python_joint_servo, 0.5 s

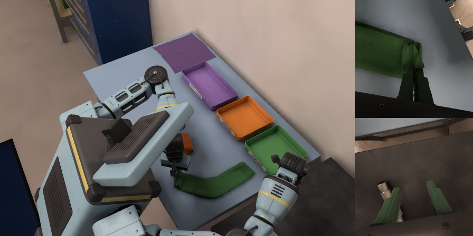R joints 128 36 -79 69 89 -105 -67, 627 -290 973, 1 0 -100, 99 16 1, 45. L joints 133 18 -97 125 -86 78 -24, 344 17 867, 1 -5 -100, -76 64 -4, 4. Torso joints 332. Base. Camera 59 -738 2167, 24 61 -76, 92 -40 -3
right.servo_j([2.241, 0.632, -1.387, 1.199, 1.555, -1.831, -1.163])
right.gripper.move(0.045)
left.servo_j([2.318, 0.316, -1.701, 2.188, -1.492, 1.368, -0.413])
left.gripper.move(0.004)
torso.move(0.332)
base.move(0.000, 0.000, 0.000)

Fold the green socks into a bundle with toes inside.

left.servo_j([2.340, 0.156, -1.625, 1.750, -1.236, 1.528, -0.519])
left.gripper.move(0.006)
